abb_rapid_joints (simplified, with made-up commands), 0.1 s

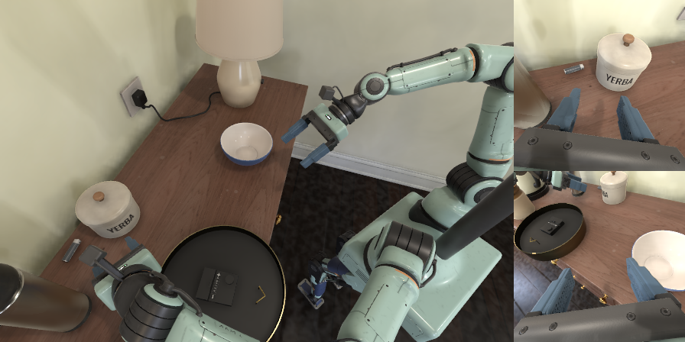R joints -48 22 3 101 28 26 119, 273 258 164, 10 80 -59, 99 -12 0, 80. L joints 112 61 113 72 120 -51 -29, 285 720 95, 80 21 -57, 21 -98 -5, 57. Torso joints 301. Camera 6 601 626, 46 -38 -80, -56 -82 7
T_ROB_R: MoveAbsJ [-47.5,22.1,3.2,101.1,27.7,26.1,119.3], v10, fine, tool0;
T_ROB_R: g_MoveTo 80.3;
T_ROB_L: MoveAbsJ [111.7,61.1,113.5,71.7,120.3,-50.5,-29.0], v10, fine, tool0;
T_ROB_L: g_MoveTo 57.3;
Set_torso [301.0];

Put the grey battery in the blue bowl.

T_ROB_R: MoveAbsJ [-43.9,11.9,1.9,108.8,28.3,28.0,118.0], v500, fine, tool0;
T_ROB_R: g_MoveTo 84.3;
T_ROB_L: MoveAbsJ [109.8,58.0,106.5,72.1,114.7,-39.3,-13.7], v300, fine, tool0;
T_ROB_L: g_MoveTo 60.3;
